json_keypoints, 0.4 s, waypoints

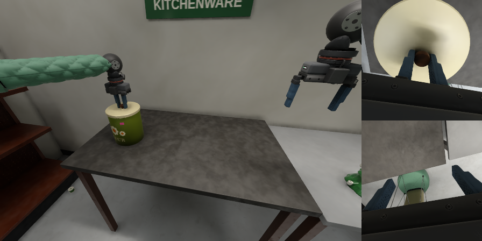R 622 -280 342, 0 0 -100, 0 -100 0, 110. L 724 478 211, 0 -1 -100, 0 -100 1, 27. Base. Camera 148 22 520, 83 20 -52, 23 -97 0
{"right": {"points": [621.8, -279.9, 462.0, 621.6, -215.2, 341.9, 621.6, -345.2, 342.2]}, "left": {"points": [723.5, 478.5, 331.0, 723.6, 454.5, 211.1, 723.5, 501.3, 210.9]}, "base": [0.0, 0.0, 0.000]}

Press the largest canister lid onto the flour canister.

{"right": {"points": [621.9, -280.3, 461.9, 621.6, -215.4, 341.8, 621.6, -345.4, 342.0]}, "left": {"points": [723.5, 478.0, 318.5, 723.5, 467.6, 198.6, 723.5, 487.6, 198.5]}}
